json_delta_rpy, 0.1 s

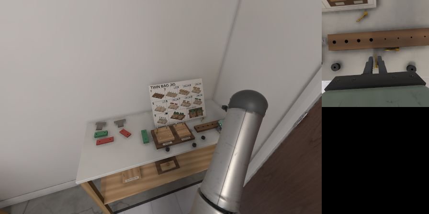R 486 -451 29, 36 1 -93, 2 -100 0, 14. Base. Camera 16 123 677, 77 -25 -59, -31 -95 0

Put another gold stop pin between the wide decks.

{"arm": {"position": {"x": -4.4, "y": -0.1, "z": 4.4}, "rotation": {"roll": -0.2, "pitch": -2.7, "yaw": 0.0}}}
